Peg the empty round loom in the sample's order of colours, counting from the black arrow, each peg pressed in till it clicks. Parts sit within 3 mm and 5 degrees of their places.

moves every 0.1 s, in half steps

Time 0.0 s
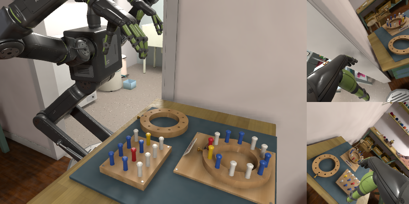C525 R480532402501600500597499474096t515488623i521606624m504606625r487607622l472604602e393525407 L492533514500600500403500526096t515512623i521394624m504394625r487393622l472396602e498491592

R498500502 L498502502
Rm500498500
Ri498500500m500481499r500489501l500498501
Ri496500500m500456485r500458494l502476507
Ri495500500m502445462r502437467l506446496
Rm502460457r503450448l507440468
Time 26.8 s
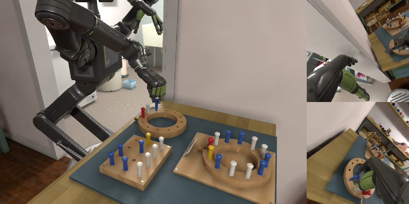C525 R504590447502600498587497450001t515535624i516558625m506545563r490542556l478542551e431506414 L492533514500600500403500526096t515512623i521394624m504394625r487393622l472396602e498491591

R498508502
R498508502
R498508502
hold
hold
hold
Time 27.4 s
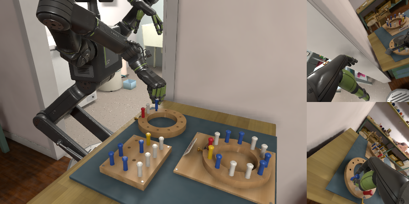C525 R504592447502600498587497450001t515535624i516558625m506545563r490542556l478542551e432506414 L492533514500600500403500526096t515512623i521394624m504394625r487393622l472396602e498491591

R496514500t501512496i502489496r500501500l500500501
R496524500t501515494i502485494
R494528501t501515494
R494528501t502515495l501500500
R492526501i503485494
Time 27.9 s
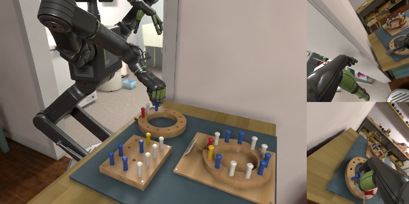C525 R504594447504600498587496450000t515537623i516558625m506545563r490543556l478542551e434508413 L492533514500600500403500526096t515512623i521394624m504394625r487393622l472396602e498491591

R492522501i503484494
R498510502
R498504502
R498504502
hold
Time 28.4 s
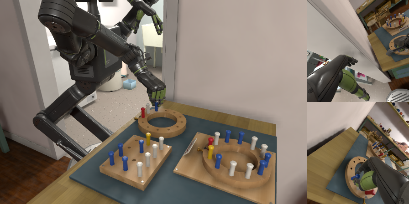C525 R503594447503600498587497450000t515536624i516557625m506545563r490543556l478542551e434508414 L492533514500600500403500526096t515512623i521394624m504394625r487393622l472396602e498491591

hold
R498504504t501508498i501492498
R498502504t500499500i500499500
R498500504t500498500i500502500
R498496504t500496500i500504500
R498472502t501496500
R498448496
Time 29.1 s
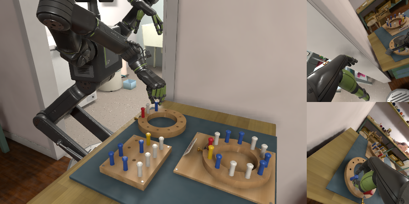C525 R503590447502600498587497450007t515532624i516562625m506545563r490543556l478542551e432506414 L492533514500600500403500526096t515512623i521394624m504394625r487393622l472396602e498491591

R495448474500504500500t500498500i499502500m500500502r500499502l500499501
R490464447500506502500t500498500r500500503l500500503
R485482423502506502500i499502500m500499507r500499504l500499503
R481494410500506500500t500498501m500499504l501497504
R479500406500506500500i500501500m500499507r500497504l501498504
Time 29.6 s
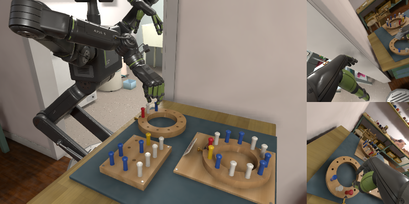C525 R500583428502600499584498446010t515529624i515565625m507544568r490542561l478539555e415512409 L492533514500600500403500526096t515512623i521394624m504394625r487393622l472396602e498491591

R481502406500506502500m500500505r500498504l500500502
R481502406500506502500m500500505l500500502
R481502406498508502500r500500502l500500502
R481502406498508500500r500500502
R483502405498506500500l501500502
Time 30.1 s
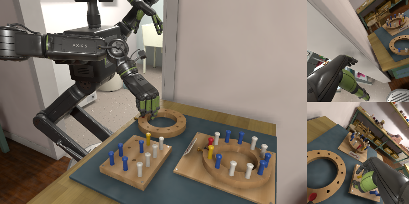C525 R496584402501600500580499440011t515528625i515565626m507543574r490540565l478539559e400528404 L492533514500600500403500526096t515512623i521394624m504394625r487393622l472396602e498491592

R482504403500506502500
R481508408500506502500
R483512424498508500500
R487516443498508500500
R492512471
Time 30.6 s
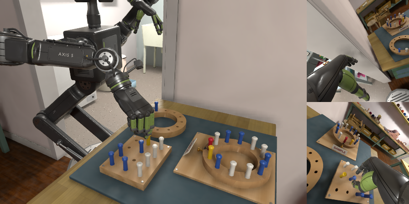C525 R492587381500600500577500436011t515528625i515565626m507543574r490540566l479539560e397531404 L492533514500600500403500526096t515512623i521394624m504394625r487393622l472396602e498491592

R499508492
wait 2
R498500502
hold
R498502502
R500514502
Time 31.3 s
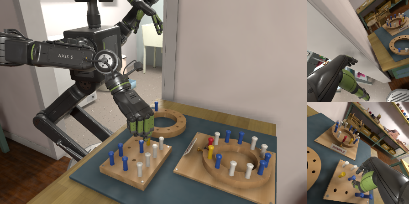C525 R492587381500600500576500436011t515528625i515565626m507543574r490540566l479539560e397531404 L492533514500600500403500526096t515512623i521394624m504394625r487393622l472396602e498491592

R500526500
R500530502
R500526502
R498516502
hold
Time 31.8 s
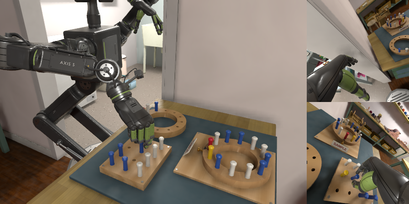C525 R492594380500600500576500436011t515528625i515565626m507543574r490540566l479539560e397534403 L492533514500600500403500526096t515512623i521394624m504394625r487393622l472396602e498491592

hold
hold
R500502502t500506500i500495500
R500504502
Rt500506500i500494500
Rt500506500i501494500
